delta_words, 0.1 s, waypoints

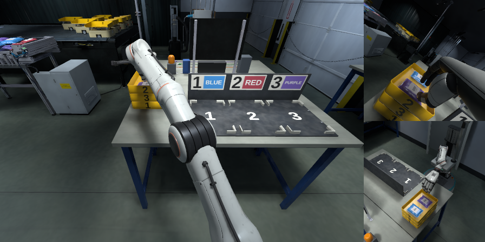R -214 338 858, -6 90 43, -13 -44 89, 32, tips 21 40 177, 30 92 178, 6 93 178, -18 94 173, -39 97 155. Base. Head 0 38. Camera 568, 0 62 79, 100 0 0

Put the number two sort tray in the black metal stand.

R left 1 down 7 near 2 tipaway 0 close 1t500502500i500497500m500498500r500497500l500497500 B500500500 E500501
